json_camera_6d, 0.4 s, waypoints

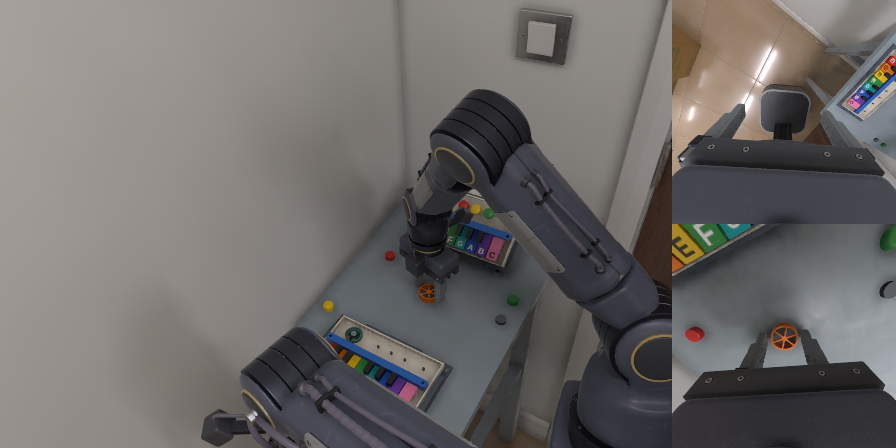R 184 127 1132, 12 73 68, 61 48 -63, 48. L -9 293 629, 12 73 68, 13 -69 72, 110. Base. Camera 901, -12 -73 -68
{"right": {"position": [0.184, 0.127, 1.132], "rotation": [0.780, -0.492, 0.387, 0.614, 0.481, -0.626], "gripper": 0.048}, "left": {"position": [-0.009, 0.293, 0.629], "rotation": [-0.984, -0.005, 0.180, 0.134, -0.686, 0.715], "gripper": 0.110}, "base": [0.000, 0.000, 0.000]}

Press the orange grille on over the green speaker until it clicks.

{"right": {"position": [0.184, 0.130, 1.135], "rotation": [0.780, -0.492, 0.387, 0.614, 0.482, -0.625], "gripper": 0.028}, "left": {"position": [-0.009, 0.293, 0.629], "rotation": [-0.984, -0.006, 0.180, 0.134, -0.686, 0.715], "gripper": 0.110}, "base": [0.000, 0.000, 0.000]}
